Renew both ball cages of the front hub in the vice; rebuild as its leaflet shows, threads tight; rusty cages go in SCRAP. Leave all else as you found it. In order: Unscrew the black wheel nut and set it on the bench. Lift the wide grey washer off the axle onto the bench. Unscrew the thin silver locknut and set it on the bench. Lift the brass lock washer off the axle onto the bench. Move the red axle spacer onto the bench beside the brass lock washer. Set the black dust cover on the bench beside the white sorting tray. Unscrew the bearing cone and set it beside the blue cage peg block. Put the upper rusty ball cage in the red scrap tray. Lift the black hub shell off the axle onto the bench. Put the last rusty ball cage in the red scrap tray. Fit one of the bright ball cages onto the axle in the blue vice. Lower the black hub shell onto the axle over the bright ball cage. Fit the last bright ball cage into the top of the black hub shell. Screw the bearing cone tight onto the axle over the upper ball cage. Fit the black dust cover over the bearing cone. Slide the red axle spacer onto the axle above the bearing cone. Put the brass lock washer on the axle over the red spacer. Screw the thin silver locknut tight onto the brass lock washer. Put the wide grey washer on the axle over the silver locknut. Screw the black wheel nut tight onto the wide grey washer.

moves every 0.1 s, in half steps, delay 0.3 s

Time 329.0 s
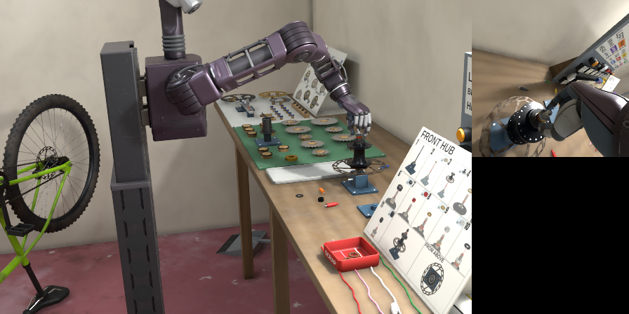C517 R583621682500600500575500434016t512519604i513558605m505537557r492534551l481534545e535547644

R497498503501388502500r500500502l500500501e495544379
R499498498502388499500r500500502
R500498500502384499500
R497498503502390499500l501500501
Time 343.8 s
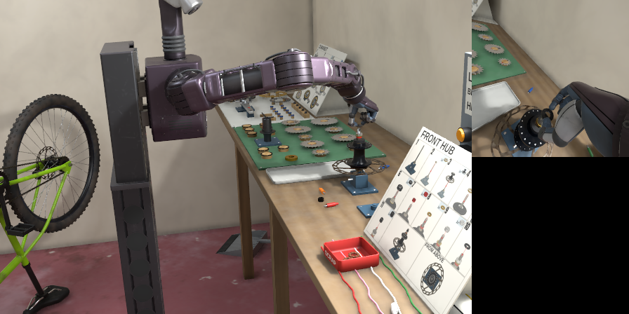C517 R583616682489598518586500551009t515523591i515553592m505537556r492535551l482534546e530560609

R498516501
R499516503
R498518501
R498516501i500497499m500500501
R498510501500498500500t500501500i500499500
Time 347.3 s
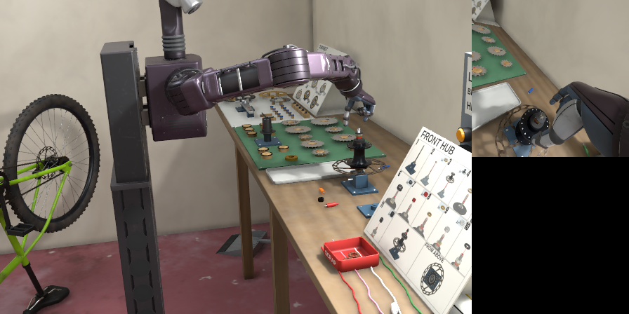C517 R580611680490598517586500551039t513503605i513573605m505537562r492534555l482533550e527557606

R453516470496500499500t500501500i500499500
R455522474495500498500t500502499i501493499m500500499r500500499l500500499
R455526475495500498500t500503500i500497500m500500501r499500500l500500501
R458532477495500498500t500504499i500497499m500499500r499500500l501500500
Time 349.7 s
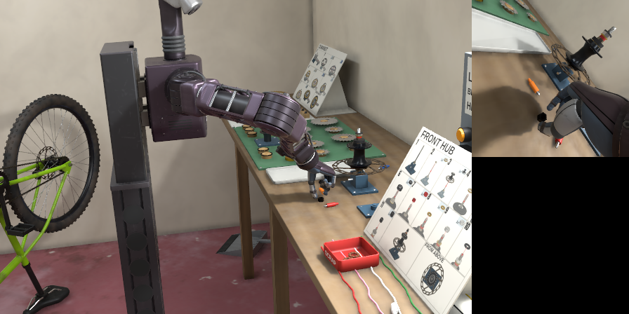C517 R551659660500600500586500551014t513521605i513558605m505537563r492534556l482533550e518581591

R500512500500508500500
R501516502
R501512502t500506500i500497500
R498508501
Ri500496500
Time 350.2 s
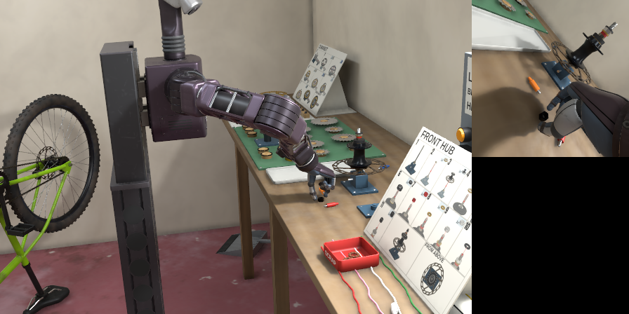C517 R551660660500600500588500548014t513521605i513558605m505537563r492534556l482533550e519582591

Rt500505500i500496500
Rt500505499i500496500
Rt500505500i500496500
Rt500502499i500499499
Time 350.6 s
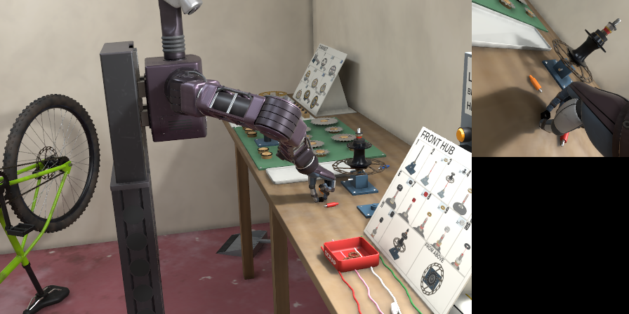C517 R551662660500600500588500548007t513526605i513555605m505537563r492534556l482533550e519584591

Rt500506498i500494498m500500499r500500499
Rt501511496i502490497m500500497r500500497l501500498
Rt501512496i502489497
R499498503m500500497
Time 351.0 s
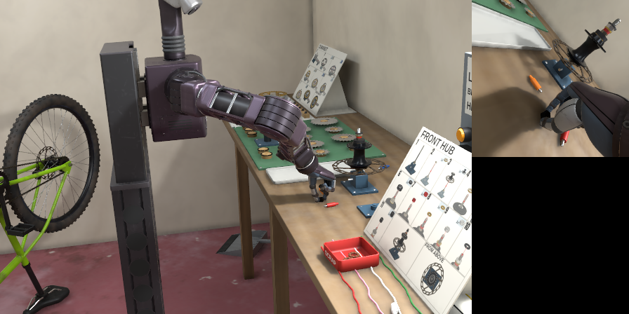C517 R551662660500600500588500548004t513528605i513553605m505537563r492534556l482533550e519584591

R499490503i501489496m500500497r500500498l501500498
R499482503r500500498
R499474503m500500497r500500498l500500498
R499468503500496500500
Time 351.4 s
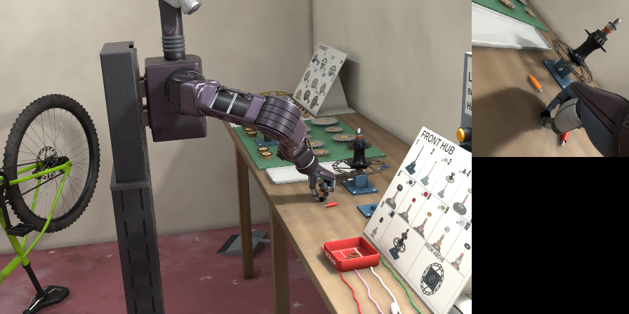C517 R551661660500600500588500548002t513530604i514552605m505537559r492534553l482533548e519584591

R501448502499486498500m500500497r500500498l500500498e484476484
R503426503500476500500
R509400507498458501500e476442479
R516382516498442501500m500500498r500501498l500501499e481430488
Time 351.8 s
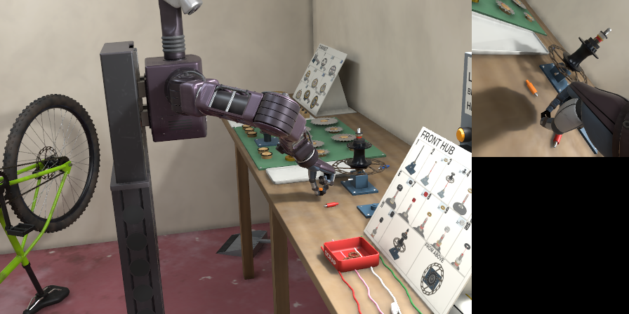C517 R551656660500600500587500550003t513529604i513552605m506537556r492533551l482533546e518581590

R527382522500434500500e492428503
R540390528500434500500e510452518
R556398539500430500500e534478537
R572410553501424502500
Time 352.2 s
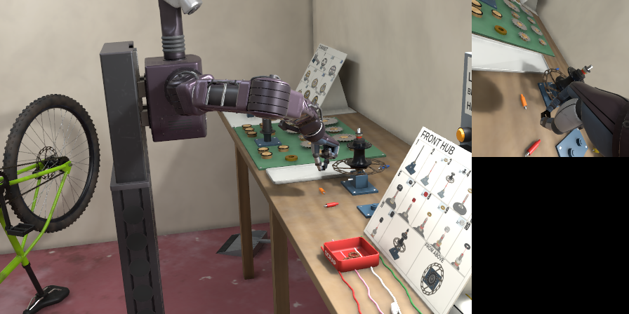C517 R554635662500600499566501575003t513529604i513552605m506537554r492534549l482533544e514570587

R581428562501426502500m500501500r500501499l500501499
R585452566502436499500
R574474559502454499500
R559490547502468499500
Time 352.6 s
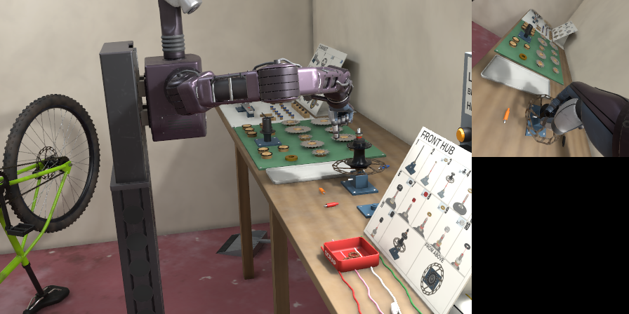C517 R567615670500600499522501598003t513529604i513552605m506537553r492534548l482534544e520563594

R540502530499480498500r499501499
R522514515499488498500
R508514506
hold
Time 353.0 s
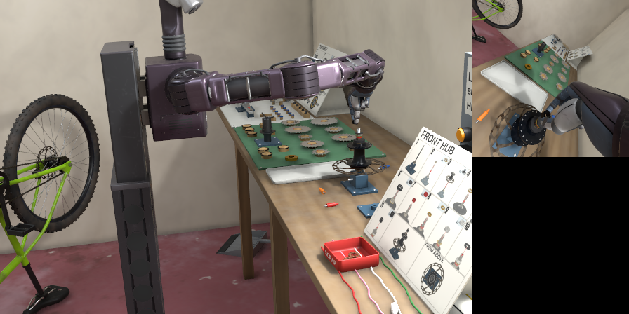C517 R581611681499600500491500600003t513529604i513552605m506538553r492535547l482535543e534566615

R499500503499500498500
hold
hold
R498506501
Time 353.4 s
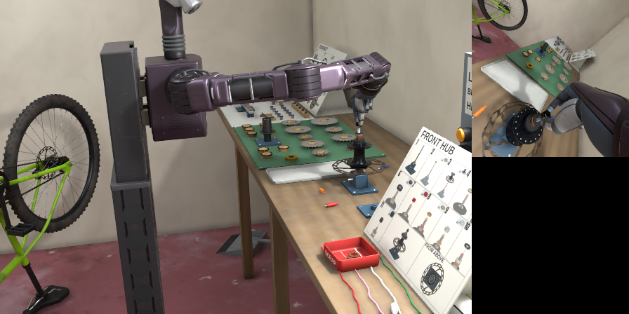C517 R583613682500600500487500599003t513529604i513552605m506538553r491536547l482535543e536568620

R498510501
R498514501e500500500
R498514501
R498514501
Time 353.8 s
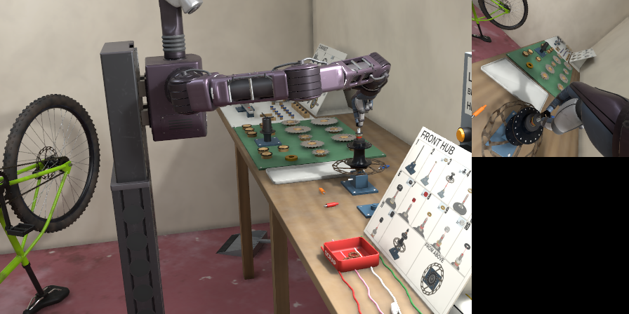C517 R583614682500600500487500599003t513529604i513552605m506538553r491536547l482535543e536569620

R498512501500506500500
R498508501500540500500
R498502501500576500500
R496500499499594498500e471444455
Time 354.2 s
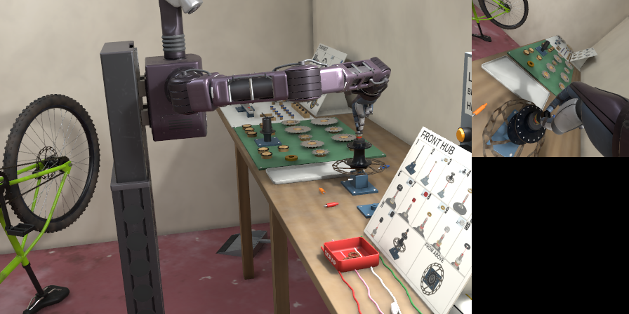C517 R583617682500600500487500599003t513529604i513552605m506538553r491536547l482535543e536569620

R498500501500594500500
R498500501502588499500
R498500501502580499500
R496502501500578500500e493450524
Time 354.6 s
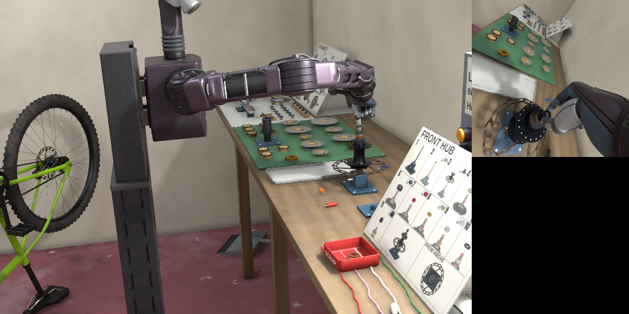C517 R583617682500600499538501592003t513530604i513552605m506538553r491536547l482535543e533564613

R496502501498588501500e507494519
R498502501500602500500
R500500500502614499500
R498500501500618500500e521484584
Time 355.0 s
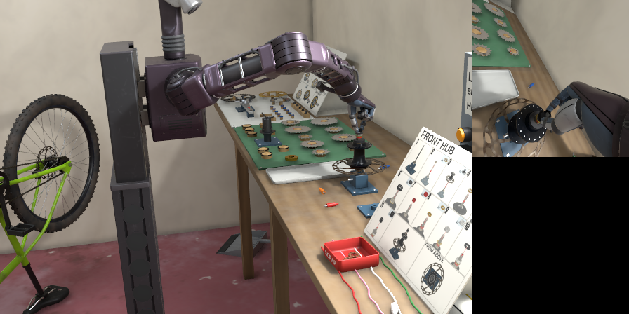C517 R583617682500600500582500557003t512530604i513552605m506538553r491536547l482535543e530550615

R499502503498622501500e518478606
R498502501498624501500t500509497i501490497e507464629
R498500501497590499500t500505499i501496499e500472602
R498500501497540499500t500501500i500501500
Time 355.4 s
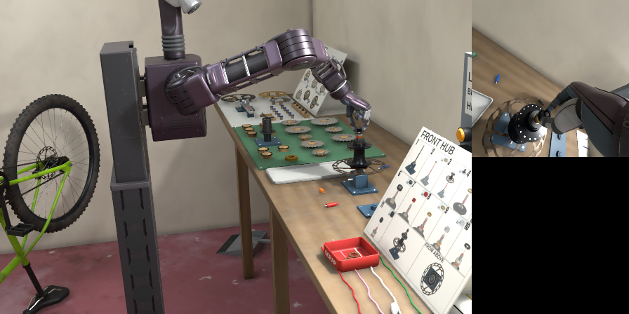C517 R583617682499600501598501482003t513530604i513552605m506538553r491536547l482535543e533549625

Rt501498500i500503500
Rt501497500i500504500
hold
Ri499500500
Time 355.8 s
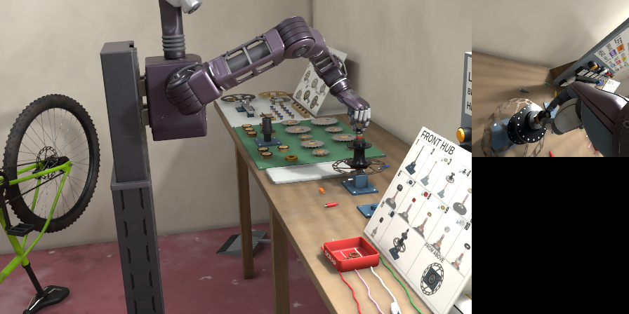C517 R583617682500600500577500436005t512528605i513553605m506538553r491536547l482535543e534544643

Ri500499500
hold
Ri500499500
R499498503500470500500
R499496503500428500500
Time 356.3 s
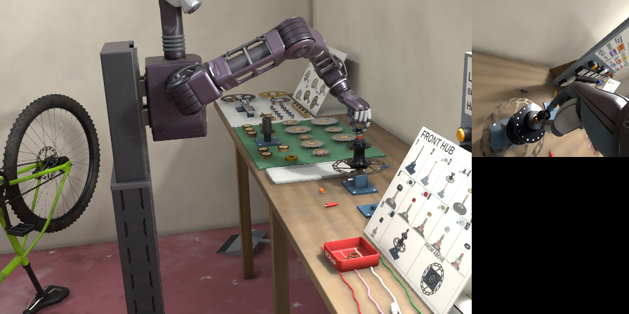C517 R583618682500600500577500436009t513525605i513555605m506538553r491536547l482535543e534545644

R498496501500402500500t500497500i500501500m500499503r500500502l500500502e492510405
R497498499502396499500r500499503e494536392
R499500485502422499500m500499503l500499503
R500498464501464497500t500502500i500500501m500499507r500498507l501498506
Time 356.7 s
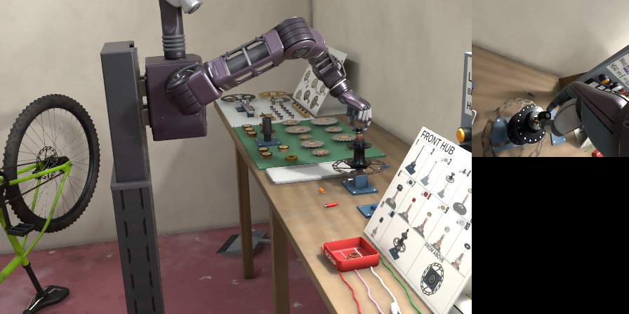C517 R583617682500600500593500463008t513525605i513554605m506538553r491536547l482535543e533544638

R499498468t500504499i500499500
Rt500502500i500501500
R499500498t499502500i500498500
Rt500506499i501494499m499501499r500501499l500500499
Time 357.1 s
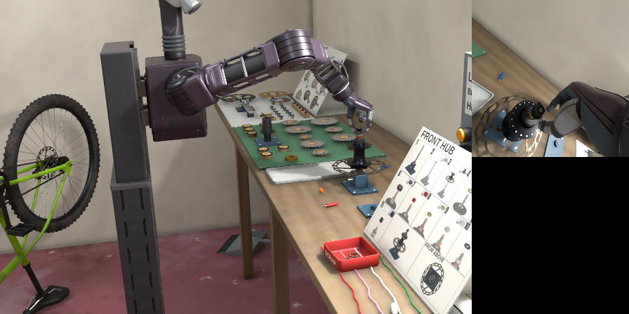C517 R583617678501600500600499506010t513524605i513556605m506536559r491534553l482533548e531549620

Rt499500500i500500501m499500500r500500499l500500499
Rt500502500i500499500m500501501r501500500l501500500
R507498519t500497501m500500501r500500501l500500501
R517498541
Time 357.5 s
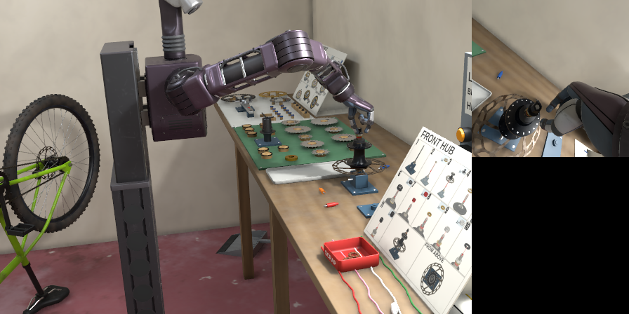C517 R584617677501600500600499506004t513528604i513552605m505536561r491534555l482533550e531549618

R507498557t500498500
R482500557
R468498528500500500500t507504500
R467500484t506505499
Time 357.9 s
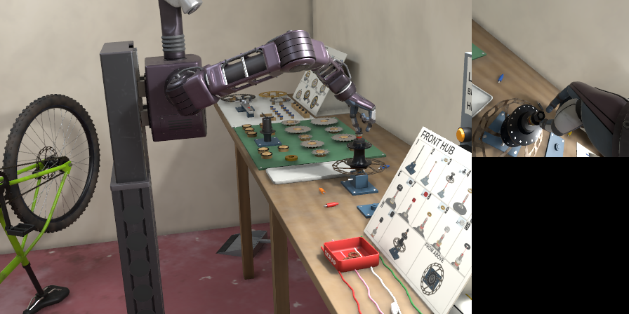C517 R586617681500600500600500506008t509524605i513553605m505536562r491534555l482533550e532550622

R486500450t502502500
R512498443t500501500
R525500470t499500500e497500491
R528498520i500496500
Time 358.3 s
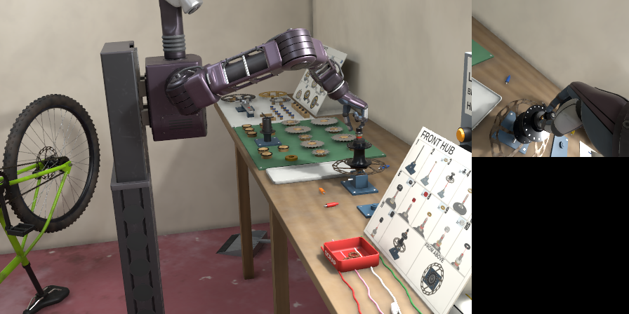C517 R581617684500600500600500506008t513526604i514556606m505536562r491534555l482533550e533549624

R511498555i500499500
R485500560
R468500528
R467500484t507505500
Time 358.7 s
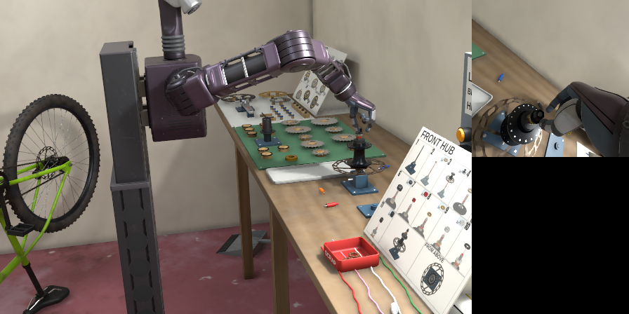C517 R586617681500600500600500506008t510525604i513553605m505536562r491534555l482533550e532550622

R486498450t502501500
R512498445
R525500470t499500500
R528498520e511500530
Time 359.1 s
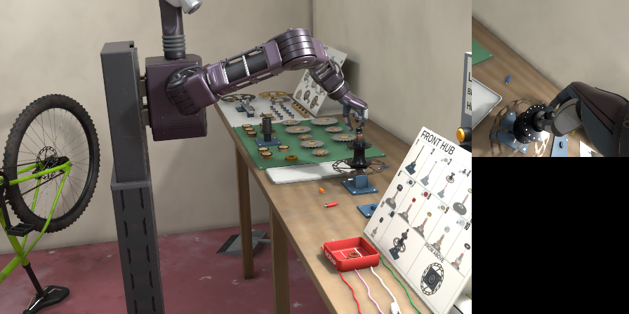C517 R581617684500600500600500507008t513526605i514556606m505536562r491534555l482533550e533549624

R511498555
R483500561
R466500529
R467500484t507506499
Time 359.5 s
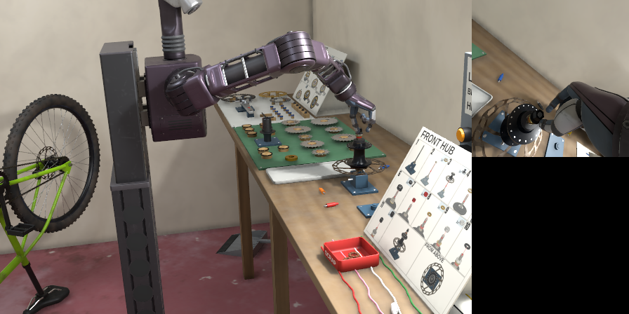C517 R586617681500600500600500506008t510524605i513553605m505536562r491534555l482533550e532550621

R486498450t502502500
R512498443e485500459
R525500470t499499500
R528498520i499496499
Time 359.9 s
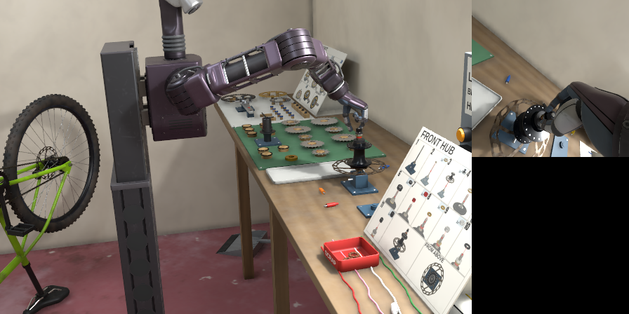C517 R581617684500600500600500506008t513526604i514556606m505536562r491534555l482533550e533549624

R511500555i499499500
R485500560
R466500531t507503500
R465500485t506506500
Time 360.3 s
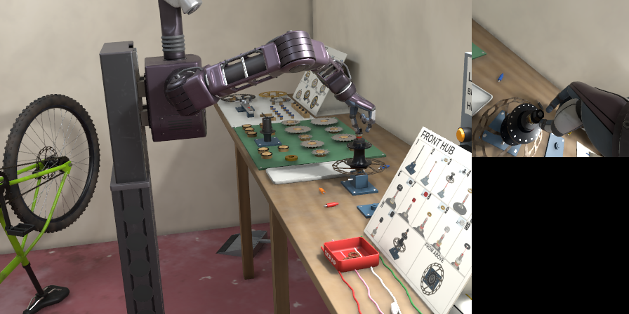C517 R586618681500600500600500506008t510524605i513553605m505536562r491534555l482533550e532550622

R486498450t501502500e483494453
R514498442e485498459
R527500467
R528498518
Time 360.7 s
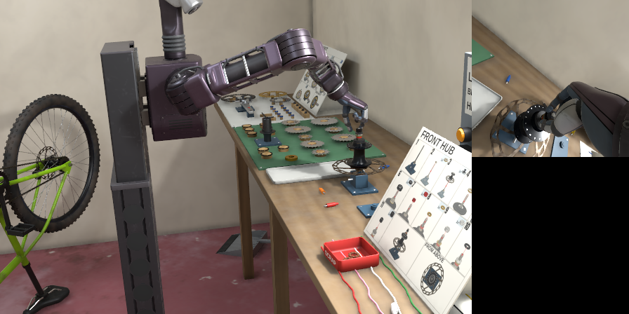C517 R581618684500600500600500507008t513525605i513556606m505536562r491534555l482533550e533549624

R511498555i500499500
R484500563
R466500531
R467500484t507506500
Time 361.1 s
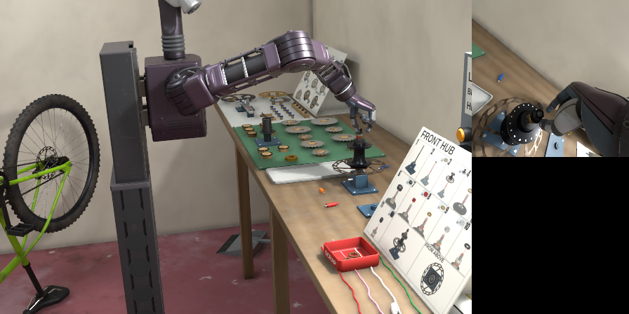C517 R586618681500600500600500506008t510525605i513553606m505536562r491534555l482533550e532550622

R486498450t502502500e481492454
R512498443
R518500454
R508498480t499499500
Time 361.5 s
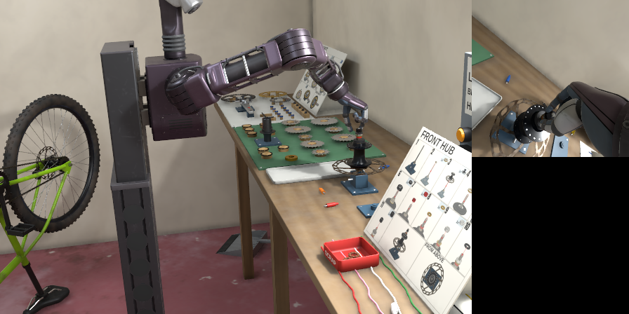C517 R581618684500600500600500507008t513526605i513556606m505536562r491534555l482533550e533549624

hold
hold
hold
R511498524
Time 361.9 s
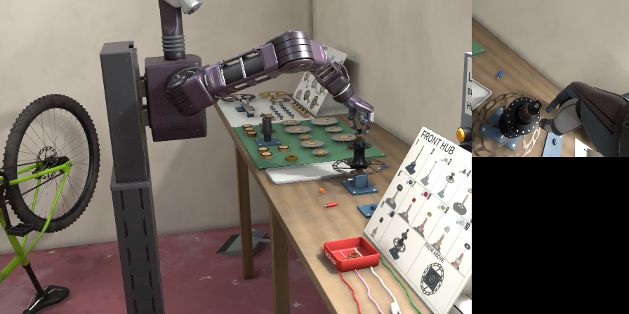C517 R583618676500600500600500506006t513526605i513553606m505536562r491534555l482533550e531550618

R519498546
R502500559
R478500552
R466500518t508505500
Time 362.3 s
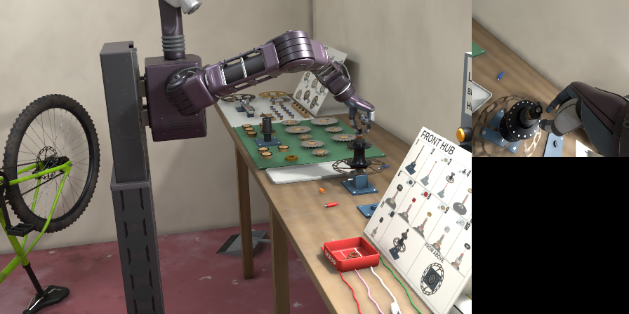C517 R585618679500600500600500506007t512525605i513553606m505536562r491534555l482533550e531550620

R472500474e486488467
R493498445
R517498445
R526500484i500493498
